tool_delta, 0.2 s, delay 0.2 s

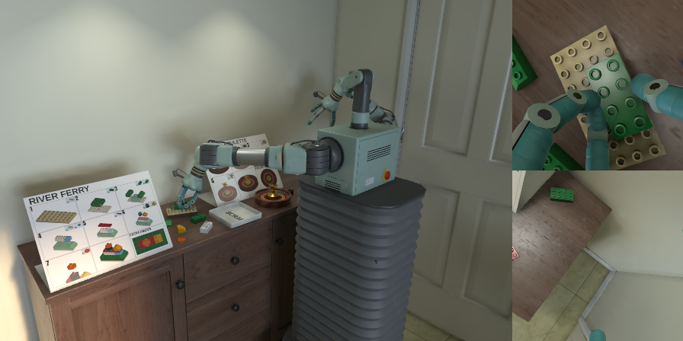R 325 384 1998, -45 82 36, 62 0 78, 142, tips 0 -82 147, 71 41 147, -71 41 147. L -322 683 1562, -43 88 -17, -34 2 94, 17, tips 0 39 146, 6 -2 147, -4 -2 147. Base. Camera 728, 0 32 95, 100 -1 0

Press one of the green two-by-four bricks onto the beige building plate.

R500499500m500500500 L516505513467497559521t500470489i463520464m536520464 B500500500
